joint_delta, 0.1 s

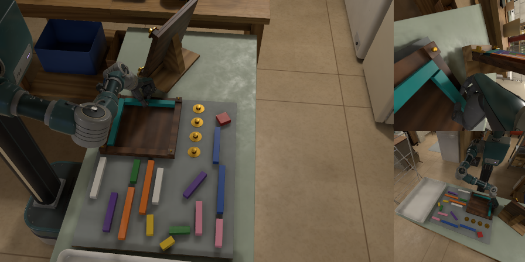R joints 77 10 -111 102 38 -54 12, 454 148 38, 48 -24 -84, 3 97 -26, 9, tips 17 30 107, 19 62 108, 6 45 62, -10 43 56, -22 42 50. Torso joints 731. Base. Camera 741 -773 1144, -7 59 -81, 99 10 -1

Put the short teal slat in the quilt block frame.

R499499500499499500501491t501504498i501496498m500499501r500500500l500500500 B500500500
